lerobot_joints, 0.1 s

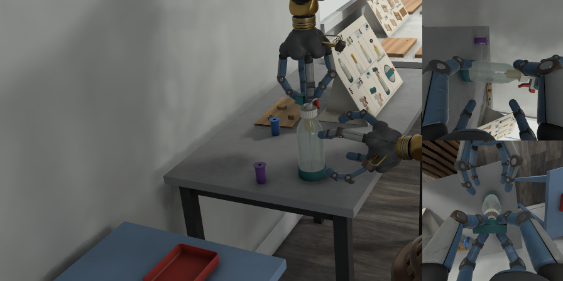R joints -21 17 -17 84 4 -99 42, 569 88 252, 3 0 -100, 100 -6 3, 35, tips 0 -28 178, 27 -1 178, -1 27 178, -28 1 178. L joints 0 -10 16 58 105 -63 93, 505 150 114, 71 -68 -17, 58 42 70, 129, tips 0 74 179, 74 0 179, 0 -75 178, -74 0 179. Torso joints 740. Base. Camera 832 1552 809, 1 -91 -41, -99 5 -13
{"right_j1.pos": -21.3, "right_j2.pos": 17.1, "right_j3.pos": -17.2, "right_j4.pos": 84.1, "right_j5.pos": 3.9, "right_j6.pos": -99.2, "right_j7.pos": 41.7, "right_grip.pos": 18, "right_thumb_x.pos": 0.0, "right_thumb_y.pos": -27.6, "right_thumb_z.pos": 177.8, "right_index_x.pos": 27.3, "right_index_y.pos": -1.0, "right_index_z.pos": 177.8, "right_middle_x.pos": -1.3, "right_middle_y.pos": 26.9, "right_middle_z.pos": 177.8, "right_ring_x.pos": -27.8, "right_ring_y.pos": 0.9, "right_ring_z.pos": 177.9, "left_j1.pos": 0.1, "left_j2.pos": -10.5, "left_j3.pos": 15.8, "left_j4.pos": 58.1, "left_j5.pos": 105.4, "left_j6.pos": -62.9, "left_j7.pos": 92.5, "left_grip.pos": 66, "left_thumb_x.pos": 0.0, "left_thumb_y.pos": 73.7, "left_thumb_z.pos": 178.7, "left_index_x.pos": 74.2, "left_index_y.pos": 0.0, "left_index_z.pos": 178.8, "left_middle_x.pos": 0.3, "left_middle_y.pos": -74.6, "left_middle_z.pos": 178.4, "left_ring_x.pos": -74.2, "left_ring_y.pos": 0.3, "left_ring_z.pos": 178.8, "t1.pos": 740.4, "forward.pos": 0.0, "left.pos": 0.0, "turn_left.pos": 0.0}

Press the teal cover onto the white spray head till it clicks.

{"right_j1.pos": -21.3, "right_j2.pos": 16.9, "right_j3.pos": -17.3, "right_j4.pos": 83.5, "right_j5.pos": 3.9, "right_j6.pos": -98.4, "right_j7.pos": 41.7, "right_grip.pos": 10, "right_thumb_x.pos": 0.0, "right_thumb_y.pos": -23.0, "right_thumb_z.pos": 175.7, "right_index_x.pos": 22.1, "right_index_y.pos": 5.0, "right_index_z.pos": 175.5, "right_middle_x.pos": 4.4, "right_middle_y.pos": 20.7, "right_middle_z.pos": 174.9, "right_ring_x.pos": -20.9, "right_ring_y.pos": -5.1, "right_ring_z.pos": 174.9, "left_j1.pos": 0.1, "left_j2.pos": -10.5, "left_j3.pos": 15.8, "left_j4.pos": 58.1, "left_j5.pos": 105.4, "left_j6.pos": -62.9, "left_j7.pos": 92.5, "left_grip.pos": 66, "left_thumb_x.pos": 0.0, "left_thumb_y.pos": 74.4, "left_thumb_z.pos": 178.7, "left_index_x.pos": 74.5, "left_index_y.pos": 0.0, "left_index_z.pos": 178.8, "left_middle_x.pos": 0.4, "left_middle_y.pos": -74.3, "left_middle_z.pos": 178.4, "left_ring_x.pos": -74.1, "left_ring_y.pos": 0.3, "left_ring_z.pos": 178.8, "t1.pos": 740.4, "forward.pos": 0.1, "left.pos": 0.0, "turn_left.pos": 0.0}
